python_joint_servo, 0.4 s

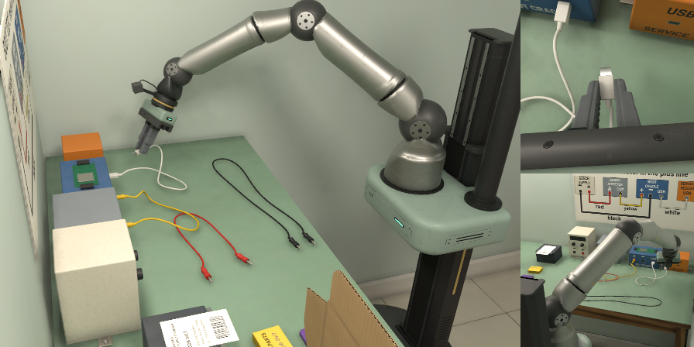R joints 40 50 15 73 19 39 -62, 694 -298 74, 49 15 -86, 28 -96 0, 15. Torso joints 473. Base. Camera 874 1077 743, -31 -82 -48, -94 33 4
arm.servo_j([0.693, 0.869, 0.253, 1.275, 0.335, 0.673, -1.074])
arm.gripper.move(0.015)
torso.move(0.473)
base.move(0.000, 0.000, 0.000)

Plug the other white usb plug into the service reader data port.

arm.servo_j([0.614, 1.005, 0.113, 1.027, 0.331, 0.682, -0.825])
arm.gripper.move(0.000)
